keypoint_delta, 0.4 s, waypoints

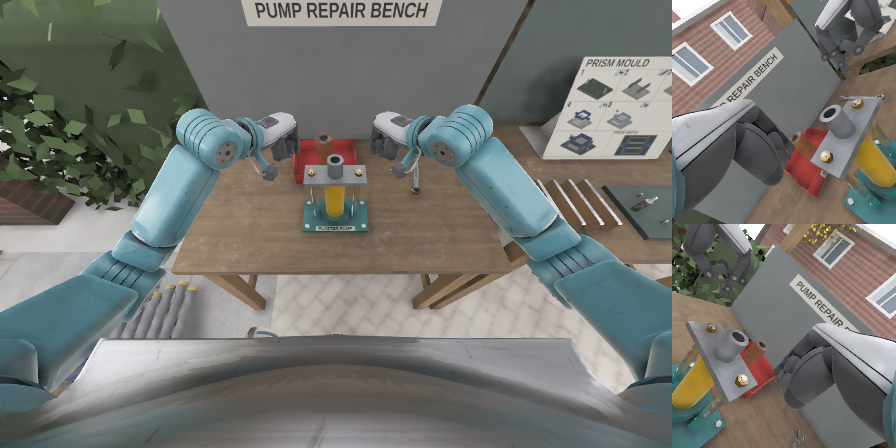R 94 364 435, -17 93 32, -44 -37 82, 0, tips 21 44 80, 17 47 124, 6 44 75. L -98 364 434, 18 93 33, -43 38 -82, 0, tips 21 -44 80, 17 -48 125, 6 -44 74. Base. Head 0 58. Camera 650, 0 85 53, 100 0 0

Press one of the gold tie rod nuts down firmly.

R500525498t500500500i500499500m500499501 L500500500t500500500i500500500m500500501 B500500500
